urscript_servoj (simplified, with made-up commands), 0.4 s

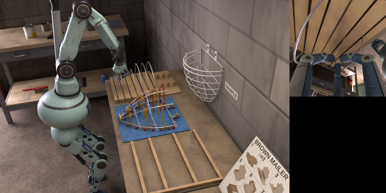R joints -5 11 136 42 29 144, 308 116 916, 0 34 -94, -100 -6 -2, 15, tips 0 -16 133, 13 8 133, -14 8 132. Torso joints 268. Base. Camera 180 -1699 1871, 13 84 -53, 98 -20 -7
servoj([-0.0928, 0.2001, 2.3765, 0.7388, 0.5084, 2.5079])
rq_move(228)
set_thumb([0.000, -0.016, 0.133])
set_index([0.013, 0.008, 0.133])
set_middle([-0.014, 0.008, 0.132])
set_torso([0.268])
set_base([0.000, 0.000, 0.0000])

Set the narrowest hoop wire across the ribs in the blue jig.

servoj([-0.1157, 0.2557, 2.3860, 0.8284, 0.4538, 2.4781])
rq_move(229)
set_index([0.013, 0.007, 0.132])
